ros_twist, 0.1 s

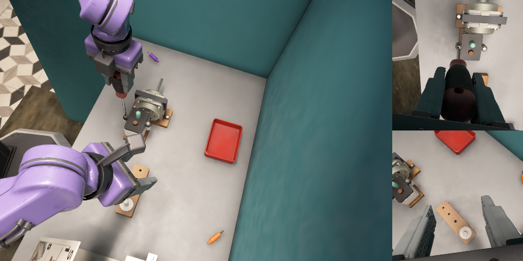R 589 -211 228, 42 40 -81, 69 -72 0, 60. L 520 -16 231, 0 0 -100, 94 -33 0, 33. Camera 640 -404 788, 9 46 -88, 99 6 13

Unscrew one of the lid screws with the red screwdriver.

right_twist: {linear: {x: 0.000, y: 0.000, z: 0.000}, angular: {x: 0.00, y: 0.00, z: 0.00}}
right_gripper: {position: 0.060}
left_twist: {linear: {x: 0.000, y: 0.000, z: 0.000}, angular: {x: -0.02, y: -0.01, z: 2.02}}
left_gripper: {position: 0.001}
